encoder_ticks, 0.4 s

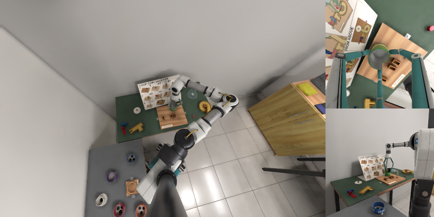R joints 91 105 -95 114 -93 84 45, 308 -497 98, 0 0 -100, -81 58 0, 66, tips 0 -39 199, 34 20 199, -34 20 199. Torso joints 344. Base. Head -48 64. Camera 51 -58 1048, 29 -32 -90, -74 -67 0
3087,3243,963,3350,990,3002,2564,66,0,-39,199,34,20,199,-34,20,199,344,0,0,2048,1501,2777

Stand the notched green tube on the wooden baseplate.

3077,3240,949,3345,984,2979,2563,50,0,-31,198,22,13,197,-24,14,197,344,0,0,2048,1503,2776
